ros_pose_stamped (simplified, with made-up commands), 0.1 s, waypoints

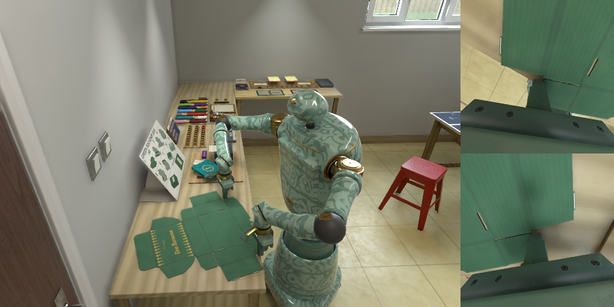R 412 -202 12, 0 -1 -100, 1 -100 1, 0. L 414 195 12, 0 1 -100, -2 -100 -1, 0. Base. Camera 862 958 990, -33 -80 -50, -92 38 0
right_pose: {position: {x: 0.4119, y: -0.2016, z: 0.0122}, orientation: {x: 1.000, y: 0.003, z: -0.002, w: 0.007}}
right_gripper: {position: 0.0000}
left_pose: {position: {x: 0.4138, y: 0.1953, z: 0.0121}, orientation: {x: -1.000, y: 0.008, z: -0.001, w: 0.006}}
left_gripper: {position: 0.0000}
base: {forward: 0.0000, left: 0.0000, turn_left: 0.000}

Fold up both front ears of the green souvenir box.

right_pose: {position: {x: 0.4126, y: -0.1938, z: 0.0310}, orientation: {x: 1.000, y: 0.004, z: -0.001, w: 0.007}}
left_pose: {position: {x: 0.4145, y: 0.1871, z: 0.0316}, orientation: {x: -1.000, y: 0.008, z: 0.001, w: 0.003}}
left_gripper: {position: 0.0004}
base: {forward: -0.0003, left: 0.0003, turn_left: 0.000}
